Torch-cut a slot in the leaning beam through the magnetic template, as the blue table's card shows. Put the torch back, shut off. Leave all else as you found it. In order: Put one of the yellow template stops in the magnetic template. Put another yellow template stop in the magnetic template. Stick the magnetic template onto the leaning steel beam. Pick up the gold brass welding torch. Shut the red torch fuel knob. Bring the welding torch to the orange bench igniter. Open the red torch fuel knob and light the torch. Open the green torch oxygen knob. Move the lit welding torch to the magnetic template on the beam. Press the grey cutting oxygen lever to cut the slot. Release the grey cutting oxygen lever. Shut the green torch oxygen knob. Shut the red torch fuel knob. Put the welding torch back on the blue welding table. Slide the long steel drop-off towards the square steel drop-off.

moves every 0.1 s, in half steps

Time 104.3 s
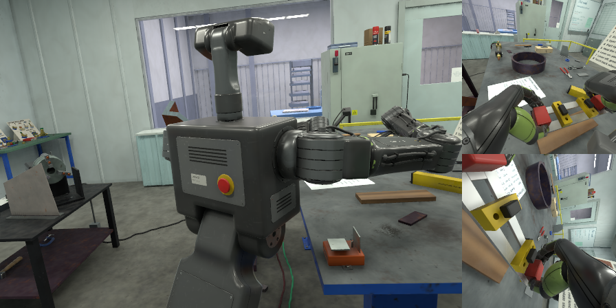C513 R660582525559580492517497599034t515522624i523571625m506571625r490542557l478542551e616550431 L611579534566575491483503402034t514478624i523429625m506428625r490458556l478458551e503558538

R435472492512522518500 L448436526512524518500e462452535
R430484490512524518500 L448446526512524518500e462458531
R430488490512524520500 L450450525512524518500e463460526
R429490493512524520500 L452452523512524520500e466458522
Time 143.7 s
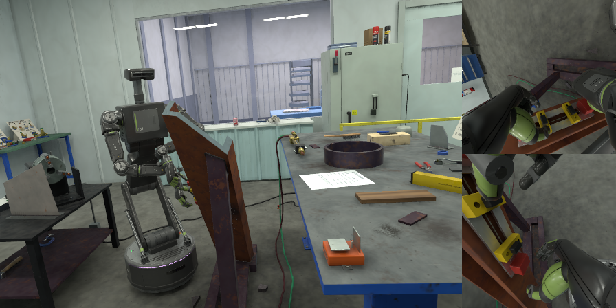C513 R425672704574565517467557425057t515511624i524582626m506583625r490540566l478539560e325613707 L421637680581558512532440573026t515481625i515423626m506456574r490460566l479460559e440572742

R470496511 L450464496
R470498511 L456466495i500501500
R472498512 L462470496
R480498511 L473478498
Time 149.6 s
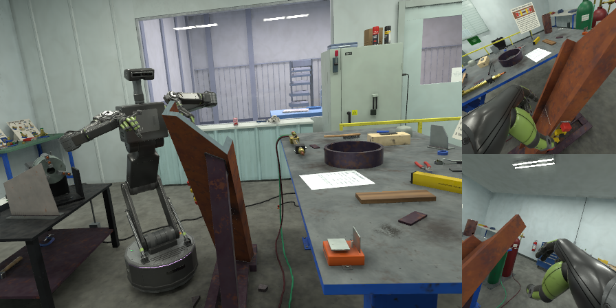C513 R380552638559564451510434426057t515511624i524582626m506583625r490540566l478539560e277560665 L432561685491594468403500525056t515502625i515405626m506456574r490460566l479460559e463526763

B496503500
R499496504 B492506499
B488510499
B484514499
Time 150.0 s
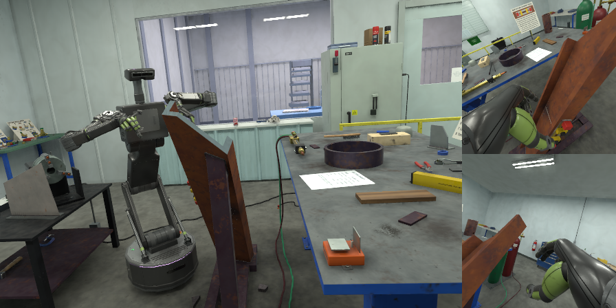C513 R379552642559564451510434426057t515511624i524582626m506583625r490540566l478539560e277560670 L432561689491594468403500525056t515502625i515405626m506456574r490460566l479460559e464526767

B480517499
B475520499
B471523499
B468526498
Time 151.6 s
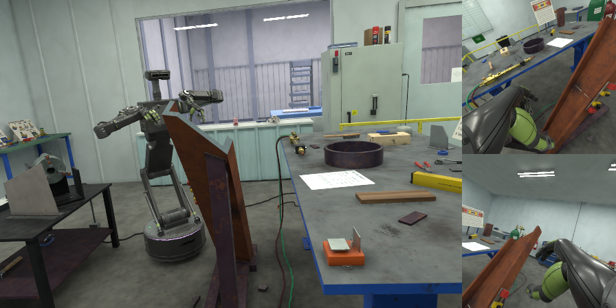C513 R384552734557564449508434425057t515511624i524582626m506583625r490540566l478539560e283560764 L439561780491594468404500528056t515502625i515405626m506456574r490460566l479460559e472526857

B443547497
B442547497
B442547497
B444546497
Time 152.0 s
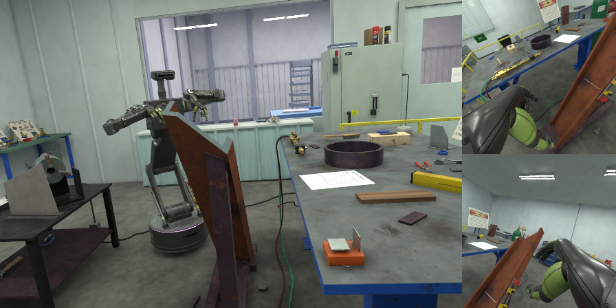C513 R386552762557564449508434425057t515511624i524582626m506583625r490540566l478539560e285560797 L441561808490594468404500528056t515502625i515405626m506456574r490460566l479460559e475526888

B444546497
B445545497
B447543497
B450542498
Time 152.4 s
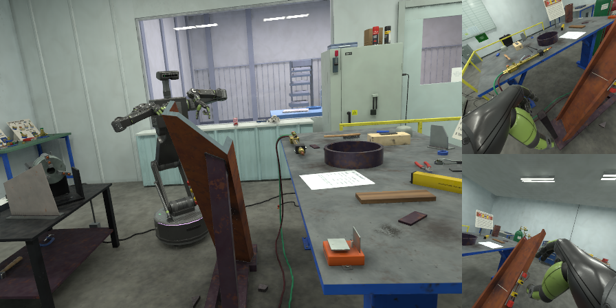C513 R388551793557564448507434425057t515511624i524582626m506583625r490540566l478539560e288560829 L443561838490594468404500529056t515502625i515405626m506456574r490460566l479460559e478526918

B452540498
B453538498
B456536497
B460533498
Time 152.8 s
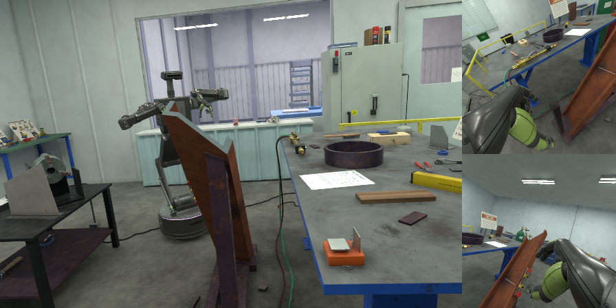C513 R391552823556564448507434425057t515511624i524582626m506583625r490540566l478539560e290560855 L447561867490594468405500530056t515502625i515405626m506456574r490460566l479460559e481526943

B462531498
B465528498
B469525498
B473522499
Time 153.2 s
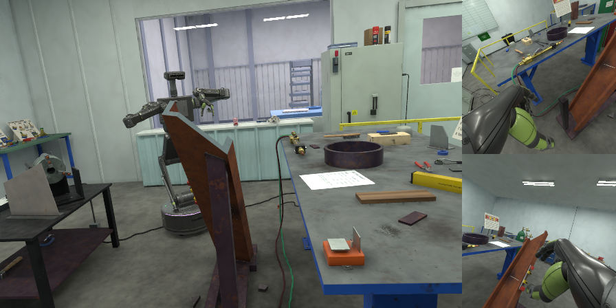C513 R393551843556564447506434425057t515511624i524582626m506583625r490540566l478539560e292560875 L449561887490594468405500531056t515502625i515405626m506456574r490460566l479460559e484526962

B477519499
B481516499
B485513499
B488509499
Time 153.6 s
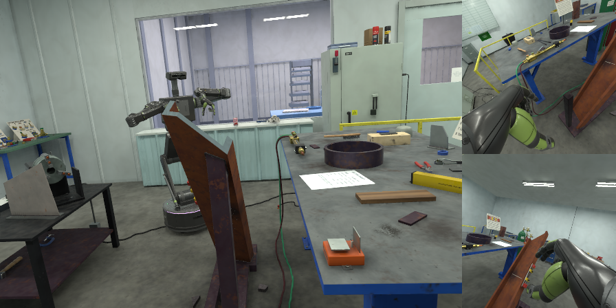C513 R394551854556564447506434425057t515511624i524582626m506583625r490540566l478539560e294560887 L450561897489594468405500531056t515502625i515405626m506456574r490460566l479460559e485526973

B492506500
hold
hold
hold
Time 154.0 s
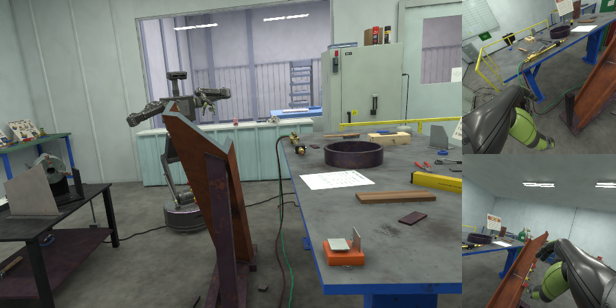C513 R394551856556564447506434425057t515511624i524582626m506583625r490540566l478539560e294560889 L450561900489594468405500531056t515502625i515405626m506456574r490460566l479460559e486526976

hold
hold
hold
hold
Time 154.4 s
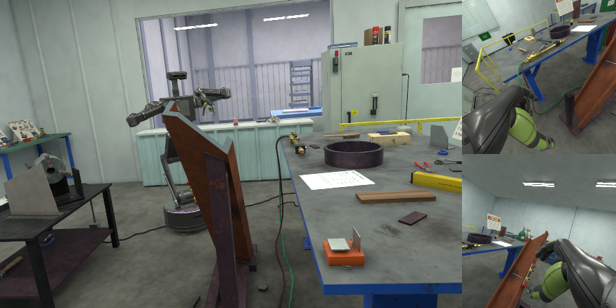C513 R394552856556564447506434425057t515511624i524582626m506583625r490540566l478539560e294560889 L450561900490594468405500531056t515502625i515405626m506456574r490460566l479460559e486526976

hold
hold
R500498502
B502501500
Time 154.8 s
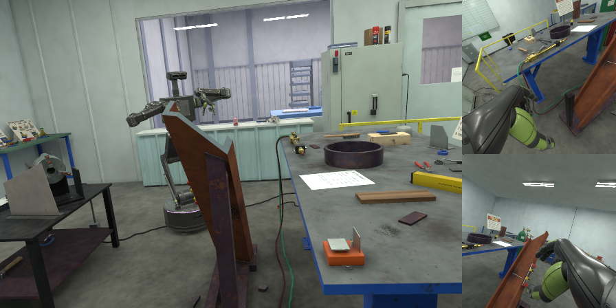C513 R394552856556564447506434425057t515511624i524582626m506583625r490540566l478539560e294560889 L450561900490594468405500531056t515502625i515405626m506456574r490460566l479460559e486526976

B506504501
B511507502
B516510503
B521513504
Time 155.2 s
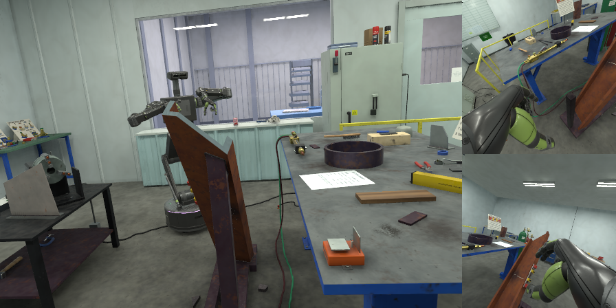C513 R399551854556564448506434425057t515511624i524582626m506583625r490540566l478539560e299560886 L455561898490594468405500530056t515502625i515405626m506456574r490460566l479460559e490526974

B526516505
B530518506
B533521506
B537524507
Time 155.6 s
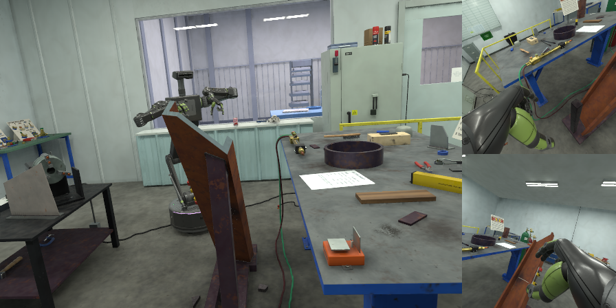C513 R415552848557564449507434425057t515511624i524582626m506583625r490540566l478539560e314560879 L470561893490594468404500529056t515502625i515405626m506456574r490460566l479460559e504526969

B541526508
B545528509
B548530509
B550531509
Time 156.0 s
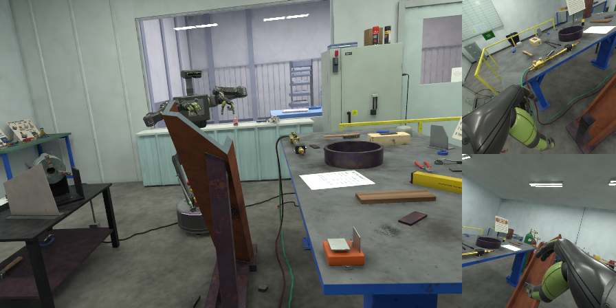C513 R439552839558564450509434426057t515511624i524582626m506583625r490540566l478539560e338560867 L493561885491594468404500526056t515502625i515405626m506456574r490460566l479460559e525526963

B553533510
B555534510
B557536510
B559537511
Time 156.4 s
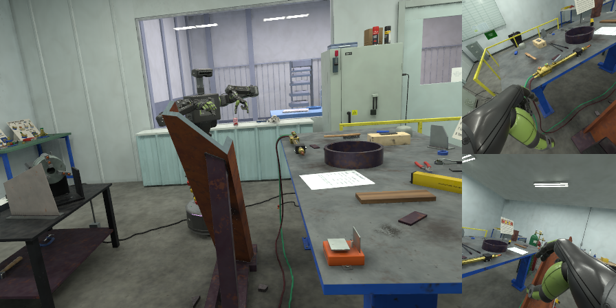C513 R465551830559564452511434426057t515511624i524582626m506583625r490540566l478539560e367560854 L517561878492594467403500524056t515502625i515405626m506456574r490460566l479460559e551526955

B560537512
B560538512
B560538511
B560538511
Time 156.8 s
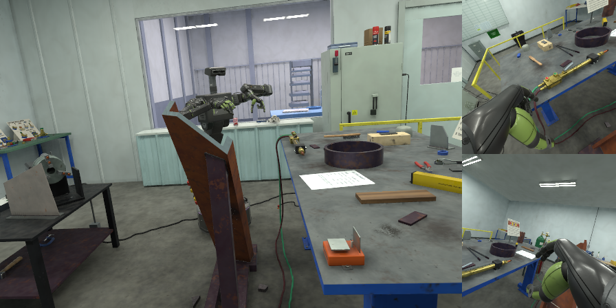C513 R503552819561564454514434426057t515511624i524582626m506583625r490540566l478539560e399560841 L553562868493594467402500520056t515502625i515405626m506456574r490460566l479460559e580526948

B560538511
B558537511
B557535511
B556535511
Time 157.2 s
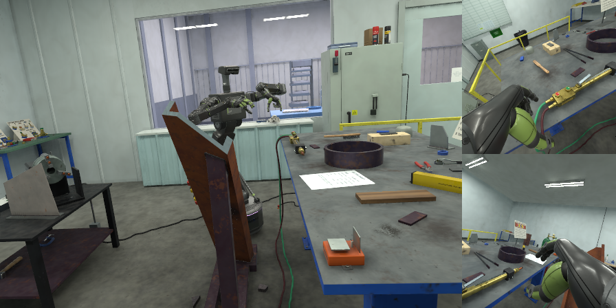C513 R536552810563564456517434427057t515511624i524582626m506583625r490540566l478539560e431560829 L585561862494594467401500517056t515502625i515405626m506456574r490460566l479460559e609526942

B554534510
B550532509
B549530509
B545528508
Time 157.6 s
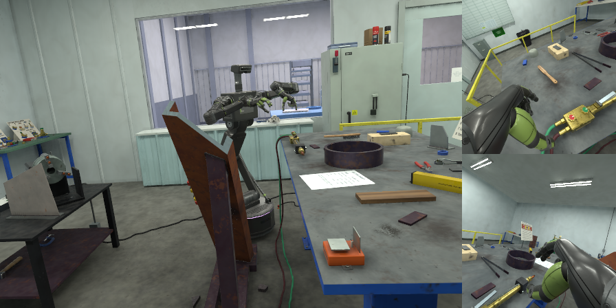C513 R562552804564564458519434427057t515511624i524582626m506583625r490540566l478539560e460560819 L609562857495594467401500514056t515502625i515405626m506456574r490460566l479460559e634526937

B542527508
B538524507
B535521507
B530518506
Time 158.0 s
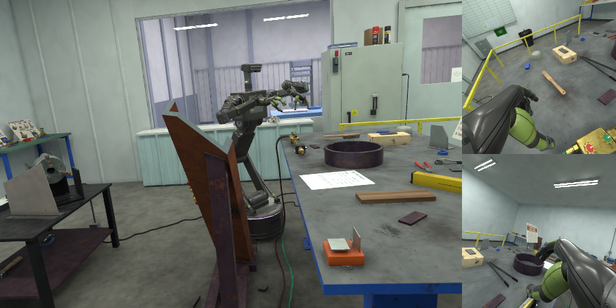C513 R585552800565564459520434428057t515511624i524582626m506583625r490540566l478539560e482560812 L632561853496594467401500512056t515502625i515405626m506456574r490460566l479460559e653526934

B526516505
B521514504
B517511503
B513508502
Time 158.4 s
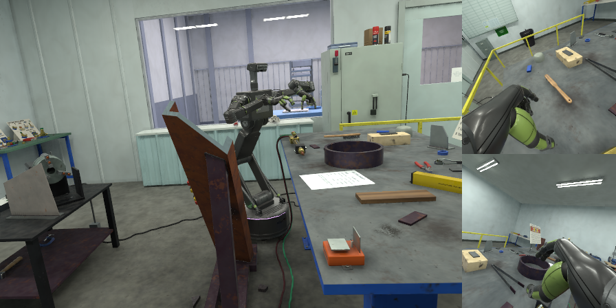C513 R600552797565564460521434428057t515511624i524582626m506583625r490540566l478539560e495560808 L646561851496594467401500510056t515502625i515405626m506456574r490460566l479460559e664526933

B507504501
hold
hold
hold
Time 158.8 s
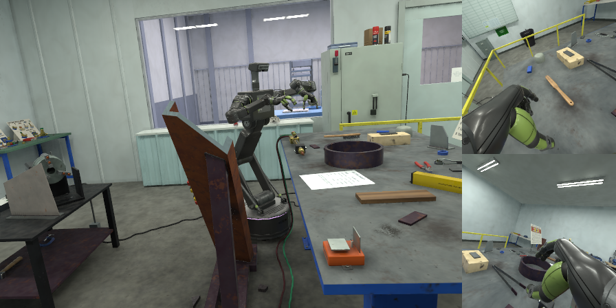C513 R603552796565564460522434428057t515511624i524582626m506583625r490540566l478539560e497560808 L648561851496594467401500510056t515502625i515405626m506456574r490460566l479460559e666526933

hold
hold
hold
hold
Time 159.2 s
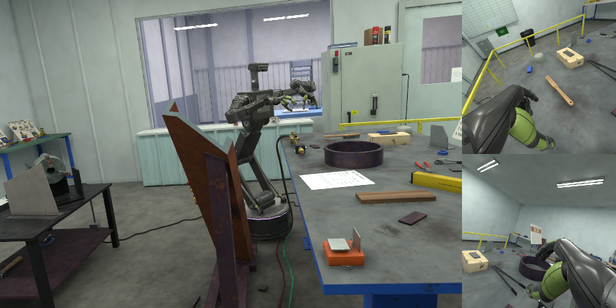C513 R602552796565564460522434428057t515511624i524582626m506583625r490540566l478539560e497560808 L648561851496594467401500510056t515502625i515405626m506456574r490460566l479460559e666526932

hold
hold
Rt513490501i497510500m498512501r500497503l502498503
Rt513487501i497509500m498515500r500501508l501501506
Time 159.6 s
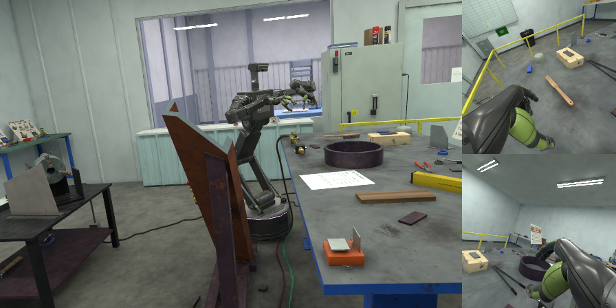C513 R602551796566564460521434428061t517509624i523584626m506585625r490540567l479539560e497560808 L647561851497594467401500510056t515502625i515405626m506456574r490460566l479460559e666526932

Rt513487500i497508500m498515500r499501508l499501507
Rt512486498i499505500r498502508l498501507
Rt512487496i500504500r498503508l498502507
Rt513491496i500504500r499503508l499503507
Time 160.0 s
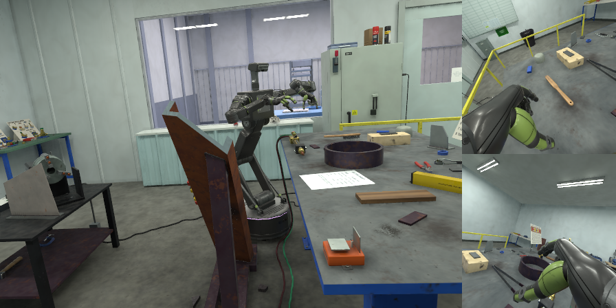C513 R602552796565564460521434428089t533493624i521594626m504599625r489541576l478539568e497560808 L648561851496594467401500510056t515502625i515405626m506456574r490460566l479460559e666526932

Rt514496496i500504500r500504508l499503507
Rt515499496i500504500r500505508l499504507
Rt515500496i500503500r500505508l500504506
Rt515501495r500506508l500505506
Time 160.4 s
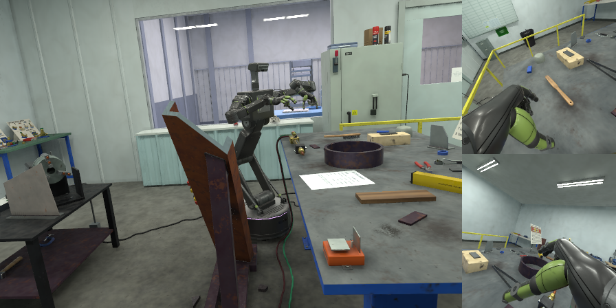C513 R602552796565564460521434428096t553486618i521599626m504600625r488547588l476544578e497560808 L648561851496594467401500510056t515502625i515405626m506456574r490460566l479460559e666526932

Rt515501494r501507507l500506506
Rt515501494r500507507l500506506
Rt514502493r500508507l500507506
Rt514503492r500508506l500505505
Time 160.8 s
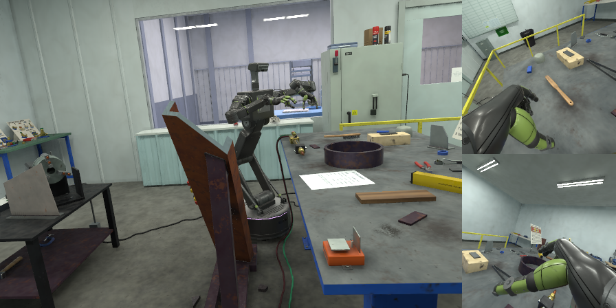C513 R602552796566564460521434428096t571488610i521600626m504600625r488555597l476551586e497560808 L648561851496594467401500510056t515502625i515405626m506456574r490460566l479460559e666526932

Rt513503492r500509506l500504504
R499498504t512503493r500509505l500503503
Rt509502494r500510505l501502503
Rt509503493r500509504l501502503
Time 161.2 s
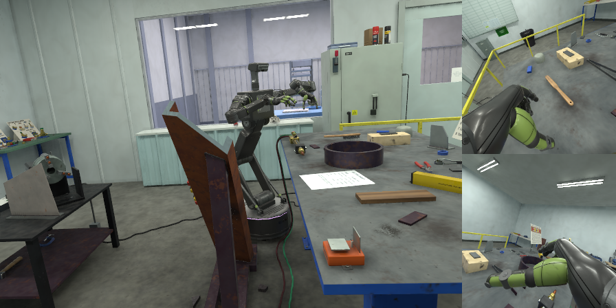C513 R602552796566564460521434428094t585491602i521600626m504600625r488565603l476556590e497560808 L648561851496594467401500510056t515502625i515405626m506456574r490460566l479460559e666526932

Rt511504491r500507504l500502503
Rt511504490r500505503l500502503
Rt510504490r500504503l500502503
Rt510505489r500503503l500502503
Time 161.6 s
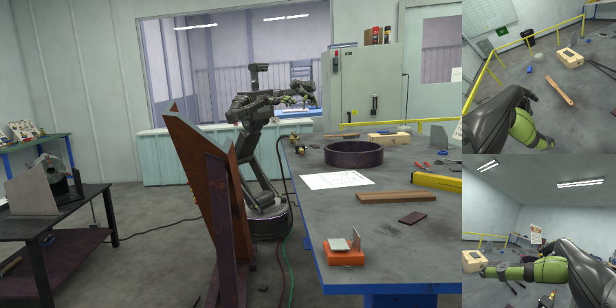C513 R602552796565564460521434428089t599496589i521600626m504600625r488574608l477559595e497560808 L648561851496594467401500510056t515502625i515405626m506456574r490460566l479460559e666526932

Rt510505488r500503503l500502503e510528506
R501498504t509505489r500503503l500502503e519552510
Rt508506488r500503503l500503503e521558514
R501498504500500500500t507505489r500503503e526560517
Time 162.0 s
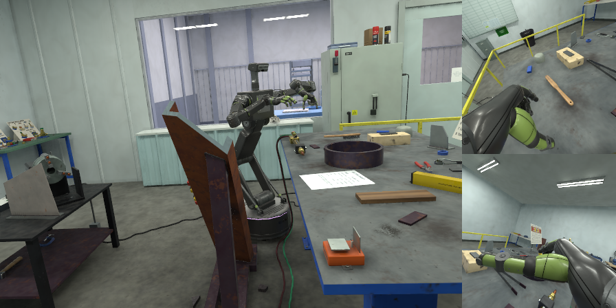C513 R602552796566564460521434428083t609502577i521600626m504600625r488578612l477561598e500569810 L648562851496594467401500510056t515502625i515405626m506456574r490460566l479460559e666526932

Rr500504503l500503503e529562522
Rr500504502l502503502e534564525
R501498504500500500500r499504502l503503502e537562529
Rr499504502l504504502e542562534
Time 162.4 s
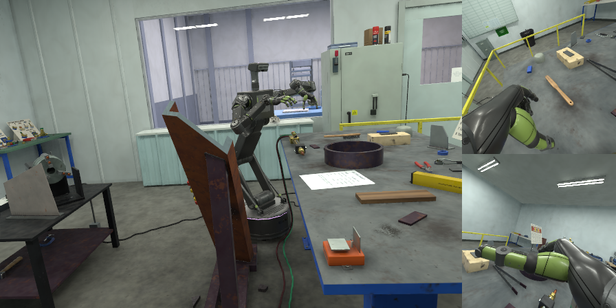C513 R602551796566564461522434428079t615506567i521600626m504600625r488583616l473566602e507582815 L648561851496594467401500510056t515502625i515405626m506456574r490460566l479460559e666526932

R501498504r500504502l504504502e545560537
R501500504500498500500r500504502l504504502e543556538 L498500502
R501512496500490502500r500504502l504504502e508536527 L488508501
R503524485499480506500r500504502l503504501e465510510 L475518497
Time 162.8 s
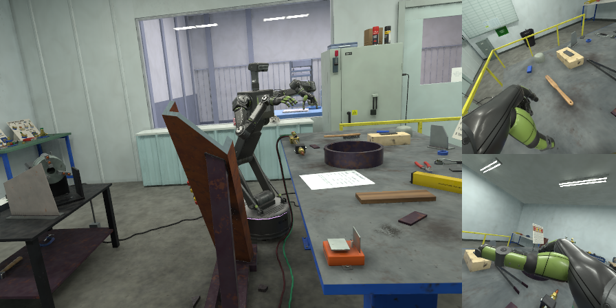C513 R603553796566565463524434429079t615506567i521600626m504600625r488588618l473571606e513593822 L647562851496594467401500510056t515502625i515404626m506456574r490460566l479460559e666526932

R501534477500470508500r500504502l503505501 L461526492
R501538475502466508500r500504501l503505501 L455530489e485498467
R503540475501464506500r500504501l503504501 L453534490e483488469
R505542476501462506500r500505501l503504501 L451534492500498500500e482498463
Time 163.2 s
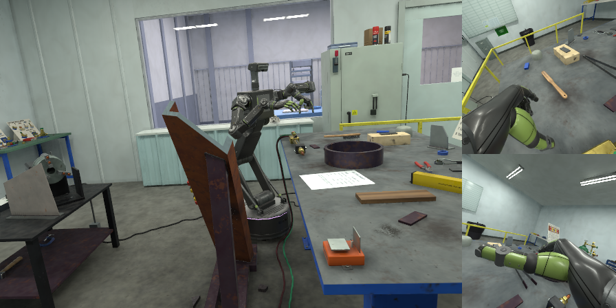C513 R604561791569569479545436437079t615506567i521600626m504600625r488593620l473577608e499590821 L638569848497594467401500510056t515502625i515404626m506456574r490460566l479460559e663526925

R506542478500462508500r500504501l503505500 L452536494e481510459
R506540478500464508500r500504501l502505500 L452536494
R505540476502464508500r500504501l502506500 L454536494
R505540476502464508500 L453536492
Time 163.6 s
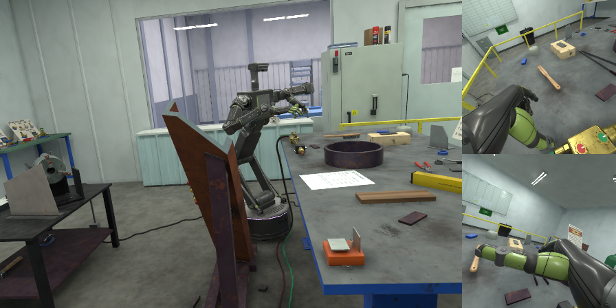C513 R605571787568574498564440452079t615506567i521600626m504600625r488599622l473583608e490580817 L627577846497594467400500509056t515502625i515404626m506456574r490460566l479460559e659529916

R505540476500464508500l502505500 L458532493
R508540478500464508500l502505499 L462530494
R510538479502462508500l501506499 L464526495498498500500
R510538481502462508500l501506499 L465526497
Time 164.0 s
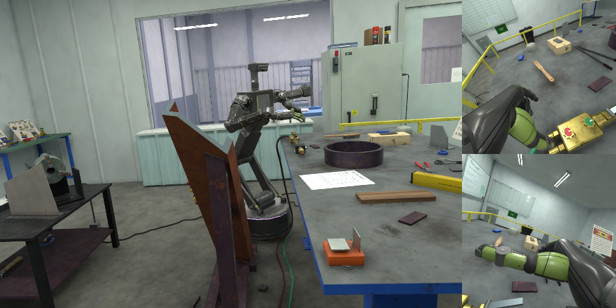C513 R606581781561578516578445470079t615506567i521600626m504600625r488601622l472590608e496577814 L618584844497594466400500509056t515502625i515404626m506456574r490460566l479460559e654533908

R509534484499466506500l501505499 L469522497
R507530486499470506500l500506498 L473520498
R506524489499474506500l500506498 L475516499
R504520491499478504500 L479514498e484506483
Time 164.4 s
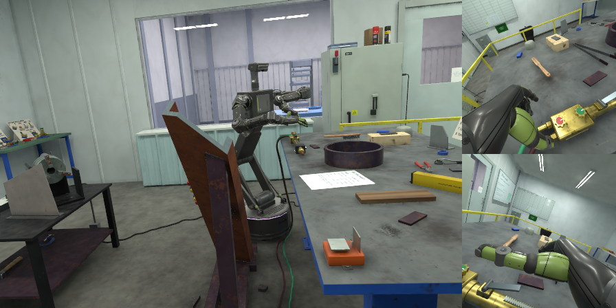C513 R608588777552580530585449489079t615506567i521600626m504600625r488601622l472597606e510578812 L612589842497594466400500508056t515502625i515404626m506456574r490460566l479460559e650536903

R505518493499482504500 L483512498e487504486
R505514495499486504500 L484510499e487502488
R502508498l501500501 L490506502e492502493
R498496500500498500500 Le498500498
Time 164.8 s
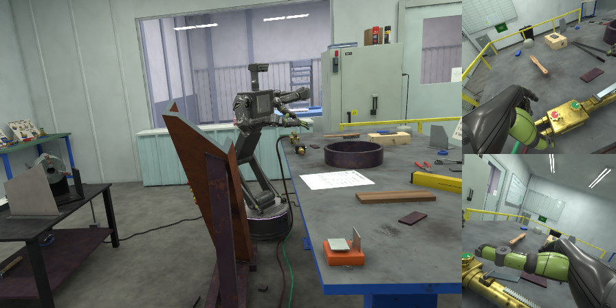C513 R609592775546581535587451498079t615506567i521600626m504600625r488601622l471600604e517576811 L609592841497594466400500508056t515502625i515404626m506456574r490460566l479460559e647537901

Rl501500500
R501498504
hold
hold
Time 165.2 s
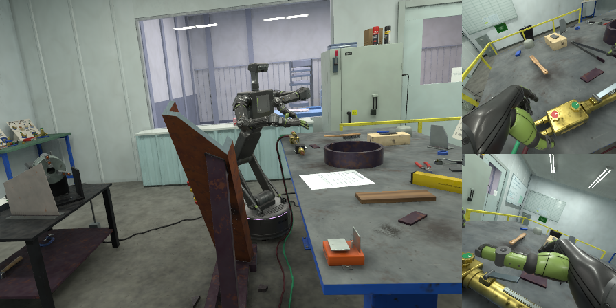C513 R608592775547581535587451499079t615506567i521600626m504600625r488601622l471598605e517576811 L609592841497594466400500508056t515502625i515404626m506456574r490460566l479460559e647537901

hold
L501498504
hold
L501498504
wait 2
L501524494
L501550484
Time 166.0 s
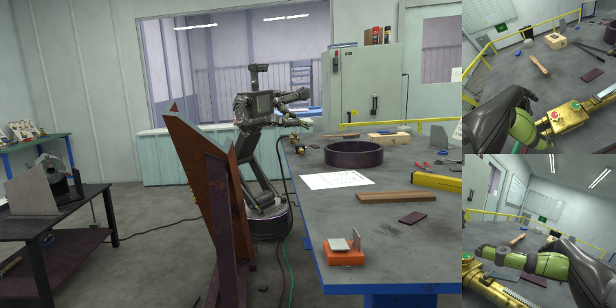C513 R608592775547581535587451499079t615506567i521600626m504600625r488601622l471598605e517576811 L609594841497594466400500508056t515502625i515404626m506456574r490460566l479460559e647538901

L500560480
L498558480
L499552484
L499544488e488524492
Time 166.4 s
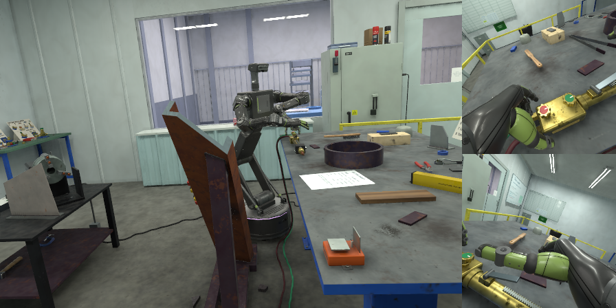C513 R608592775547581535587451499079t615506567i521600626m504600625r488601622l471598605e517576811 L609607836497594466400500508056t515502625i515404626m506456574r490460566l479460559e645546898

L498532492e488516492
L499524494e490514494
L500514498e495510497
L500500500
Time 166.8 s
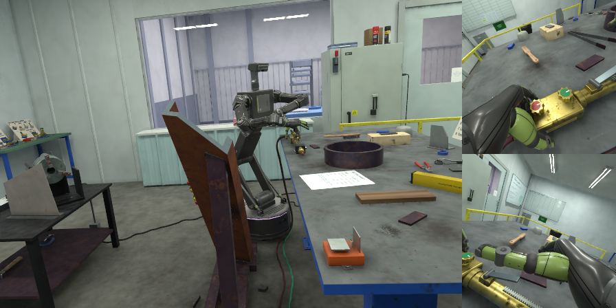C513 R608592775547581535587451499079t615506567i521600626m504600625r488601622l471598605e517576811 L609613834497594466400500509056t515502625i515404626m506456574r490460566l479460559e643549897

hold
hold
Lt500496500i500504500
hold
Lt500496500
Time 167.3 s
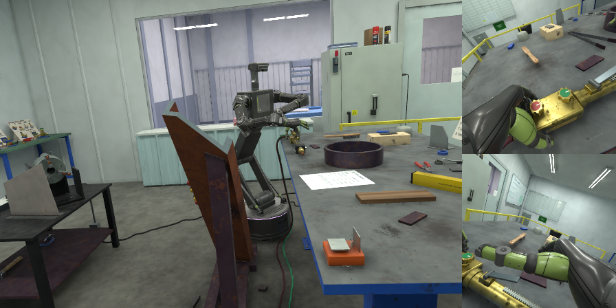C513 R608592775547581535587451499079t615506567i521600626m504600625r488601622l471598605e517576811 L609613834497594466400500509050t515498625i515409626m506456574r490460566l479460559e643549897

Lt500496500i500503500
Lt500496500i500503500
Lt500496500i500503500
Lt500496500i500503500
Lt500496500i500499500
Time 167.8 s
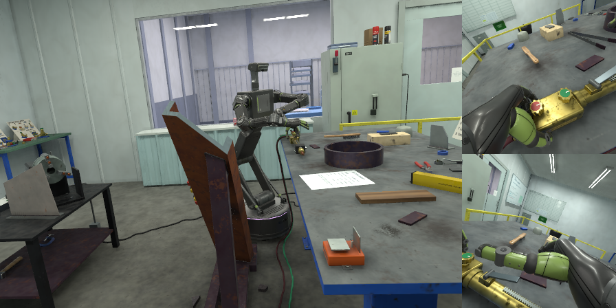C513 R608592775547581535587451499079t615506567i521600626m504600625r488601622l471598605e517576811 L609613834497594466400500509044t515493625i515411626m506456574r490460566l479460559e643549897

hold
Lt500497500
Lt500497500i500499500
Lt500497500i500499500
Lt500497500
Lt500495499i500505500
Lt501482498i502520500m500500498r500500497l500500498
Lt502469494i503533497m500500497
